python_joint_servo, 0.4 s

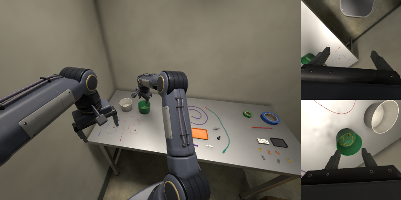R joints 12 46 -9 67 -18 45 67, 630 -409 144, 28 -11 -95, 94 25 24, 57. L joints -52 31 -7 81 -10 83 48, 372 -59 361, 0 0 -100, 0 100 0, 110. Torso joints 529. Camera 41 -50 770, 60 -43 -68, -58 -81 0
right.servo_j([0.204, 0.796, -0.160, 1.177, -0.321, 0.780, 1.169])
right.gripper.move(0.057)
left.servo_j([-0.915, 0.532, -0.121, 1.413, -0.181, 1.457, 0.846])
left.gripper.move(0.110)
torso.move(0.529)

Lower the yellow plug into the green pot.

right.servo_j([0.173, 0.717, -0.164, 1.206, -0.317, 0.842, 1.169])
right.gripper.move(0.060)
left.servo_j([-0.914, 0.533, -0.121, 1.412, -0.181, 1.457, 0.846])
